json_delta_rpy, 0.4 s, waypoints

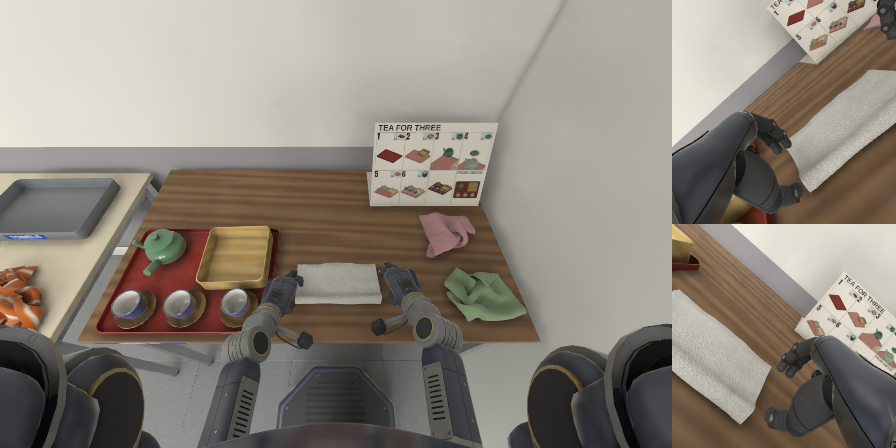R 373 -142 85, 27 8 -96, 94 17 28, 47, tips 15 16 124, 24 78 125, 7 78 126, -10 41 66, -21 39 59. L 354 114 75, 29 -9 -95, -94 19 -30, 45, tips 15 -17 124, 24 -77 126, 6 -77 125, -10 -40 66, -21 -39 60. Base. Head 0 54. Camera 103 -1 765, 58 0 -81, 0 -100 0

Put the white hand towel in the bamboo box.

{"right": {"position": {"x": 30.3, "y": -38.9, "z": 38.8}, "rotation": {"roll": -2.2, "pitch": 5.4, "yaw": 3.4}, "grip": 0.56, "thumb": {"thumb_x": -0.1, "thumb_y": -3.9, "thumb_z": 0.0}, "index": {"index_x": 0.0, "index_y": 3.9, "index_z": 0.0}, "middle": {"middle_x": -0.5, "middle_y": 4.2, "middle_z": 0.0}, "ring": {"ring_x": 0.0, "ring_y": 0.0, "ring_z": 0.2}, "little": {"little_x": 0.6, "little_y": 0.0, "little_z": -0.8}}, "left": {"position": {"x": 8.0, "y": 8.4, "z": 33.8}, "rotation": {"roll": 2.6, "pitch": 5.6, "yaw": -8.7}, "grip": 0.55, "thumb": {"thumb_x": -0.1, "thumb_y": 4.4, "thumb_z": 0.0}, "index": {"index_x": 0.0, "index_y": -4.0, "index_z": 0.0}, "middle": {"middle_x": 0.0, "middle_y": -4.2, "middle_z": 0.0}, "ring": {"ring_x": -0.1, "ring_y": -0.3, "ring_z": 0.1}, "little": {"little_x": 0.5, "little_y": 0.0, "little_z": -0.6}}, "base": {"forward": -0.1, "left": 0.0, "turn_left": 0.0}}
